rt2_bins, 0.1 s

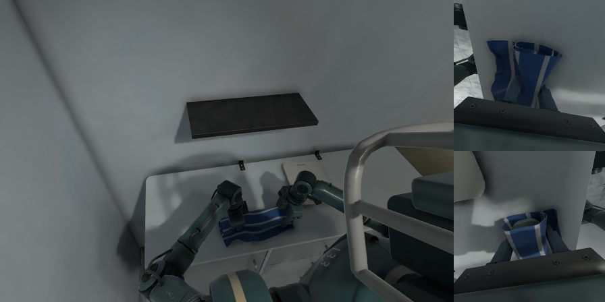R 426 -71 15, 0 20 -98, -100 1 1, 60. L 430 95 19, -1 -20 -98, 100 -1 -1, 33. Base. Camera 18 263 864, 66 -18 -73, -21 -98 4

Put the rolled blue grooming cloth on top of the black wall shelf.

0 128 128 128 128 128 128 116 128 127 129 128 128 128 194 128 128 128
